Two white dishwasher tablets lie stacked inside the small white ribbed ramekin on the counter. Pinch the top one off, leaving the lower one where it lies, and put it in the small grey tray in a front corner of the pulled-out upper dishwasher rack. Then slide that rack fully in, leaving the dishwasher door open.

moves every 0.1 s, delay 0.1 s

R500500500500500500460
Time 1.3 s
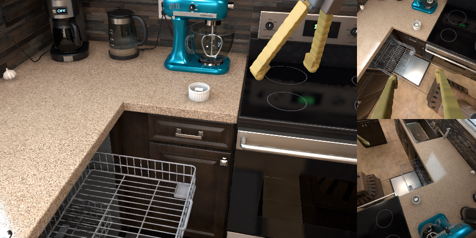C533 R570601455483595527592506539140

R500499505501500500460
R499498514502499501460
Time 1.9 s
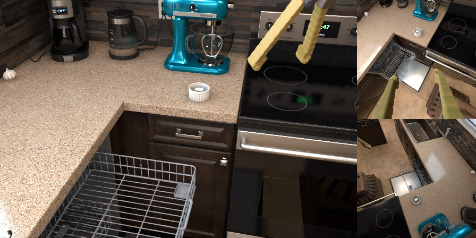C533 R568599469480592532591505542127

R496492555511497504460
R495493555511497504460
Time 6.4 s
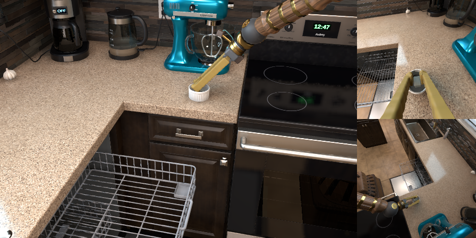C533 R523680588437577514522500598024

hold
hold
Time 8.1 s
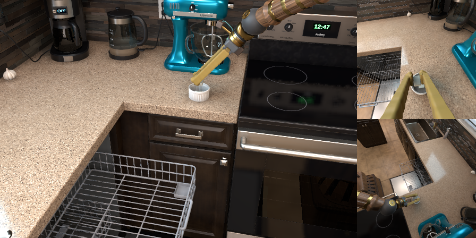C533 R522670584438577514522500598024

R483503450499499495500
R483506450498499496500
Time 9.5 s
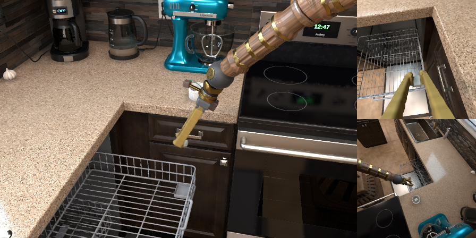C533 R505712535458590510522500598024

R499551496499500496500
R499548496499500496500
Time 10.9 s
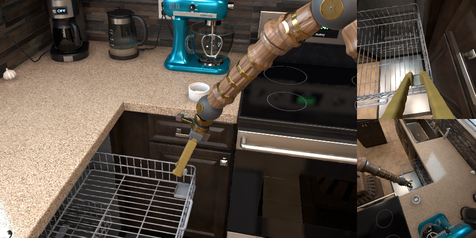C533 R504747532467594508522500598024

hold
hold
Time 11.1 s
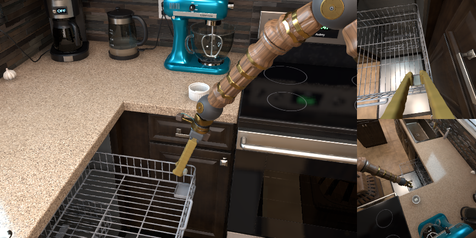C533 R504746532467594508522500598024

R500507500
R501515500
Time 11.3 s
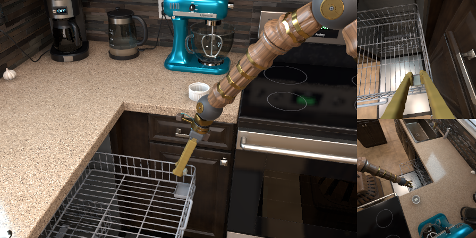C533 R504747532467594508522500598024

R501525500
R501532500
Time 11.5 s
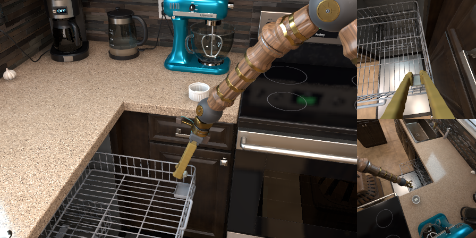C533 R504751532467594508522500598024

R501536500
R501532500
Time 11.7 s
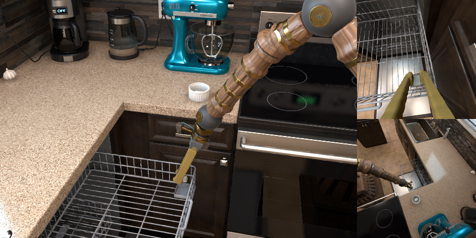C533 R505759532467594508522500598024

R501526500
R500519500
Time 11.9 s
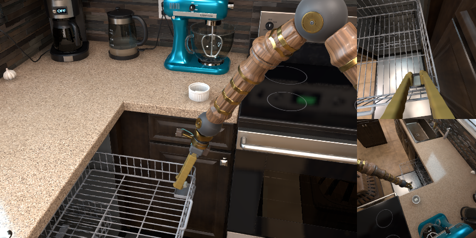C533 R505766532467594508522500598024

R500514500
R500509500500500500510
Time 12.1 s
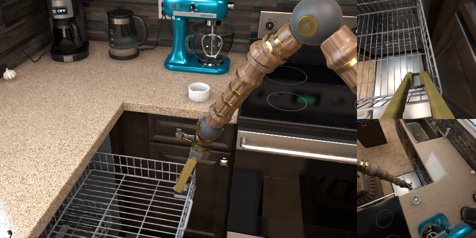C533 R505770532467594508522500598024

R500505500500500500507
hold
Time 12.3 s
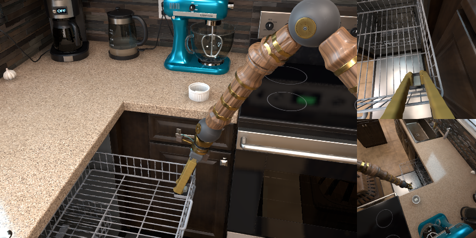C533 R505771532467594508522500598024

hold
hold
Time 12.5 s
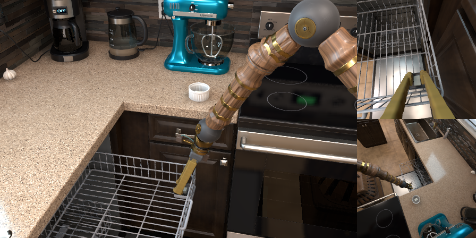C533 R505771532467594508522500598030

hold
hold
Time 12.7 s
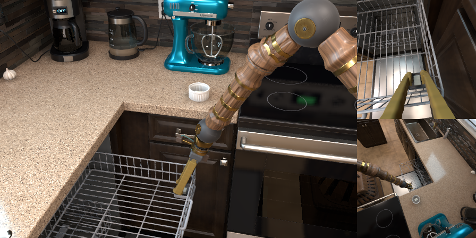C533 R505771532467594508522500598031

hold
R500491500
R500480499
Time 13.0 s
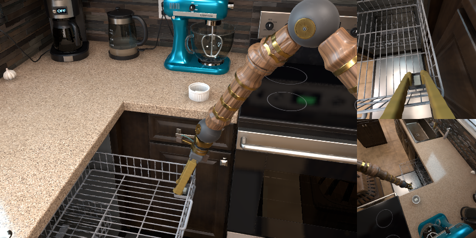C533 R505771532467594508522500598031

R501470493500498501500
R501463486500497502500
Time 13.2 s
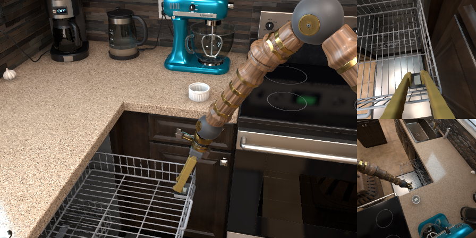C533 R505768532467594508522500598031

R502458477500497503500
R504458469500496503500
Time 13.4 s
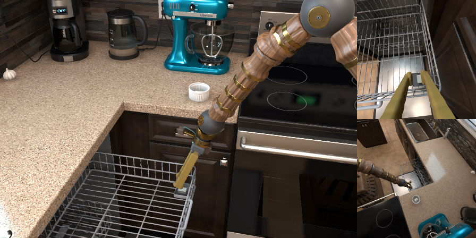C533 R505760529465593507520500598031

R510467464500495503500
R516478461500496504500
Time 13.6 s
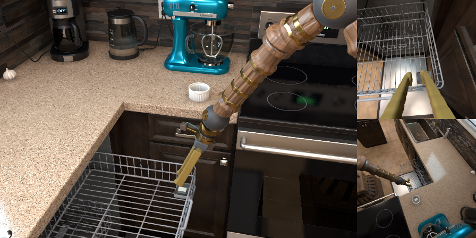C533 R506749520462592507516500599031

R519487464500497504500
R519495470500497503500
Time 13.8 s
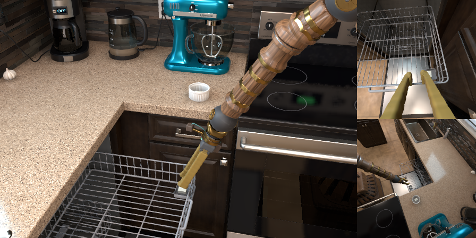C533 R509745514459591506514500599031

R518500473499498503500
R518500474499498503500
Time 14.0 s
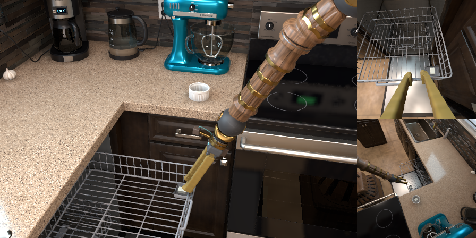C533 R513744507457590506512499599031

R518501474500498502500
R518502474500498502500
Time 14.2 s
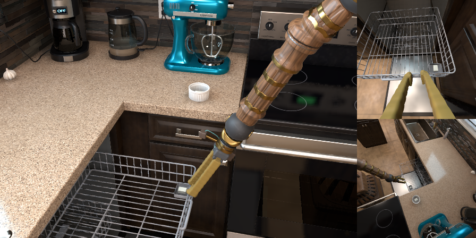C533 R518744500454589505511500599031

R517502474500498503500
R514506475500498503500
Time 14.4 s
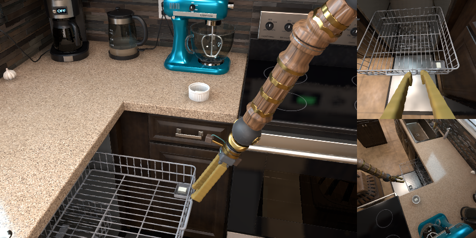C533 R522744495453588505510499600031

R510512475500499504500
R507516476500499504500
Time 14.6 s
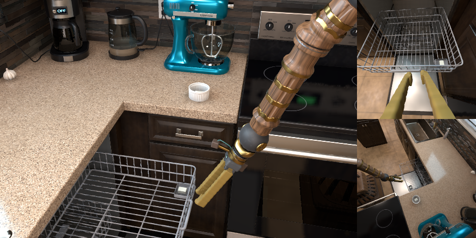C533 R525746489450587505509499600031

R500518479500499504500
R490520484500499504500
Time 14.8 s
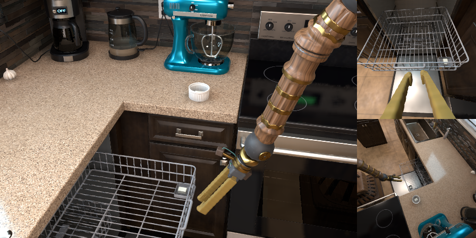C533 R526750484448585505508499600031

R482516492499500503500
R476507500499500502500
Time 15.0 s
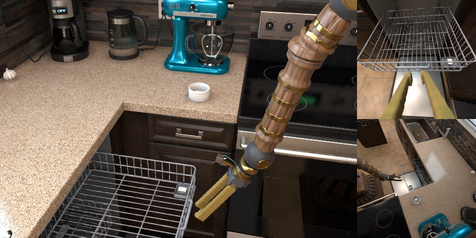C533 R524753481445584505508499600031

R466500506500500502500
R455500510500500504500
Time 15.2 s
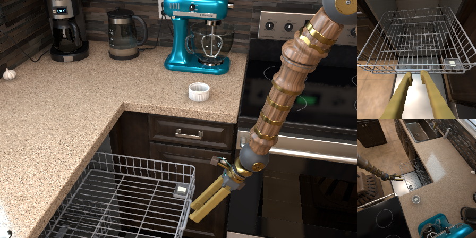C533 R519755481445583505508500600031

R446500512500499505500
R443500513501499505500
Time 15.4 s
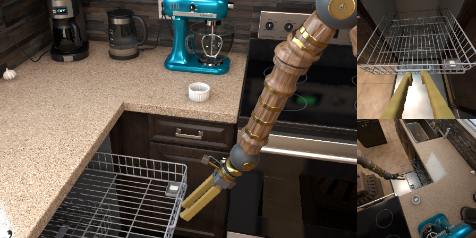C533 R508755484442581505509500600031

R441500513501499505500
R441500513501499506500
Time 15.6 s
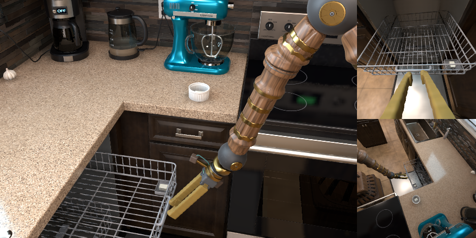C533 R496755486440580505509500600031

R441500513501499506500
R441499513500499506500
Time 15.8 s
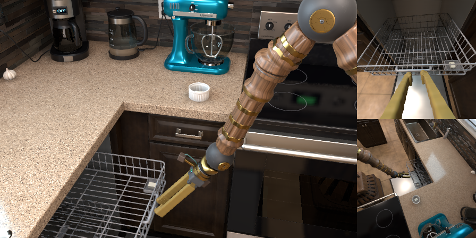C533 R484755489437578505508500600031

R441499513500499506500
R441499513501500506500
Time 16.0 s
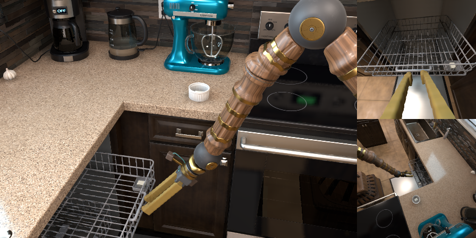C533 R472755491435576505508500600031

R441499513501500506500
R441499513501499506500
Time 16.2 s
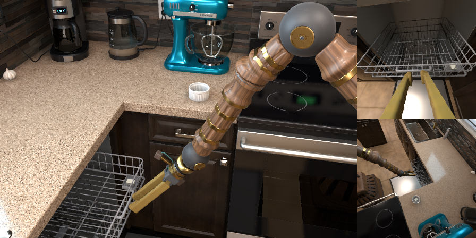C533 R460755494432573506509500600031

R441499514501499506500
R441499514501499506500
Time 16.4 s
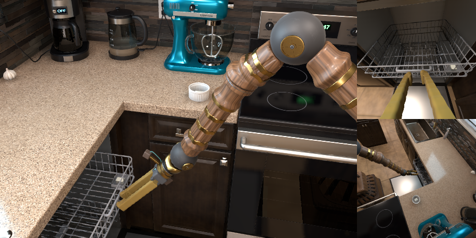C533 R448756497430571506508500600031

R443499513501500506500
R447498512501500505500
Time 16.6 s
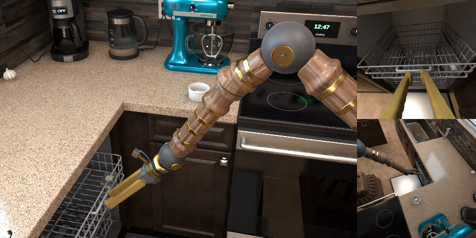C533 R436756499427568506508500600031

R456498510501499504500
R467498508500499503500
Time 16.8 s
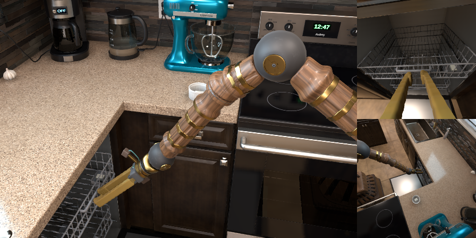C533 R426756501425566506508500600031

R476498506
R481498505501500502500
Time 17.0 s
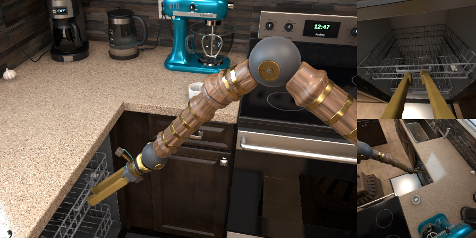C533 R420756503425566506508501600031

R486498504
hold
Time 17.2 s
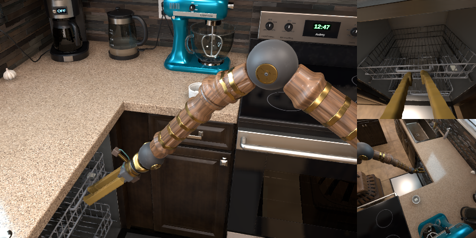C533 R417756503424565506509500600031

hold
R502503500500500499500
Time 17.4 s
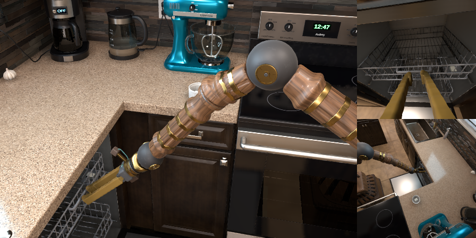C533 R417755503424564507509500600031

hold
hold
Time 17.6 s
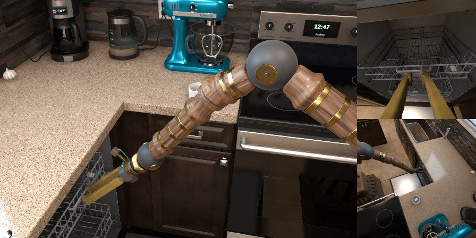C533 R417756503424565507509500600031

hold
hold
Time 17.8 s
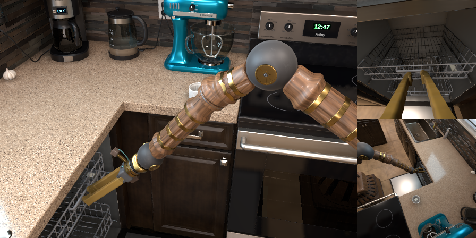C533 R417756503424565507509500600031

R508499498500500500540
R518498496500500500540
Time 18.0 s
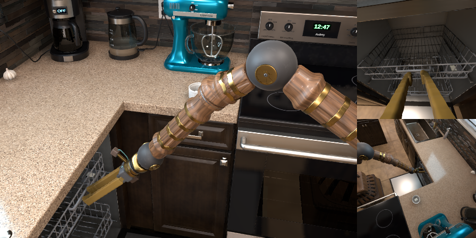C533 R417756503424565507509500600031

R531494493499500499540
R541490491499499498540
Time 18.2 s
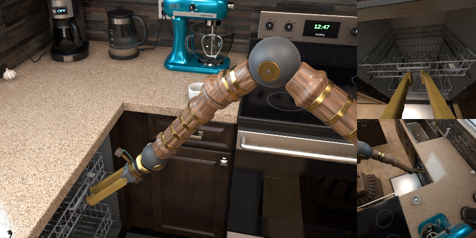C533 R422755502424565507509500600031

R544485490499499497540
R541483490499499496540
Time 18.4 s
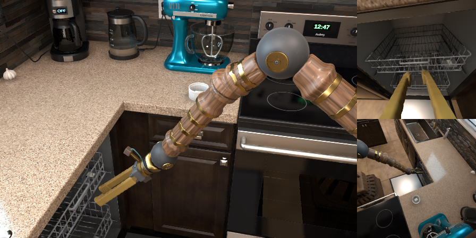C533 R432753500425566506508500600044

R531485492499499496540
R520490494500499497540
